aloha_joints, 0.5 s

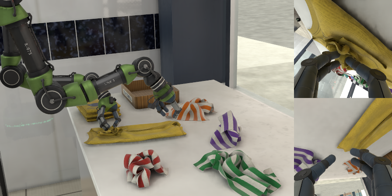R joints -2 7 99 -16 -70 -109, 617 -175 131, 32 38 -87, -55 82 16, 30, tips 0 -24 145, 12 23 146, -12 23 146. L joints -11 -13 99 29 -52 -145, 405 7 41, -14 -76 -64, 91 15 -38, 10, tips 0 14 145, 12 -14 146, -12 -13 146. Torso joints 721. Base. Camera 135 -1486 644, 27 91 -30, 95 -30 -5
[-0.189, -0.219, 1.726, 0.508, -0.913, -2.538, 0.08, 0.000, 0.014, 0.145, 0.012, -0.014, 0.146, -0.012, -0.013, 0.146, -0.042, 0.131, 1.727, -0.279, -1.217, -1.895, 0.24, 0.000, -0.024, 0.145, 0.012, 0.023, 0.146, -0.012, 0.023, 0.146, 0.721, 0.000, 0.000, 0.000]

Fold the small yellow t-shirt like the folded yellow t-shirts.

[-0.165, -0.216, 1.732, 0.511, -0.938, -2.553, 0.24, 0.000, 0.024, 0.145, 0.012, -0.023, 0.146, -0.012, -0.023, 0.146, -0.042, 0.131, 1.727, -0.279, -1.217, -1.895, 0.24, 0.000, -0.024, 0.145, 0.012, 0.023, 0.146, -0.012, 0.023, 0.146, 0.721, 0.000, 0.000, 0.000]
